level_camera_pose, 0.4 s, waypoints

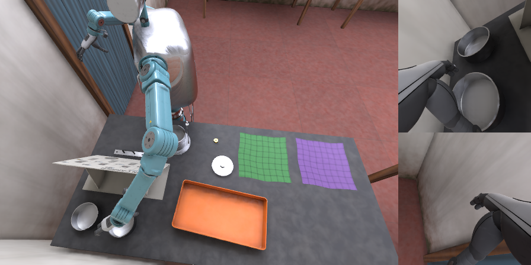R -644 745 995, -1 100 1, -84 0 -55, 96, tips 15 -33 110, 21 125 110, 4 127 111. L -337 901 73, 9 99 4, 91 -10 40, 96, tips 15 34 109, 21 -127 109, 4 -127 110. Base. Camera 965, 1 86 51, 100 -2 0
R339686499499600501416500445096t500500500i500500500m500500500 L416725268509599504591490540096t500500500i500500500m500500500 B500500500

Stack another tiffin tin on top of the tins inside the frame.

Rm500499500 L415731269510599504591489540096t500494505i500506505m500505505
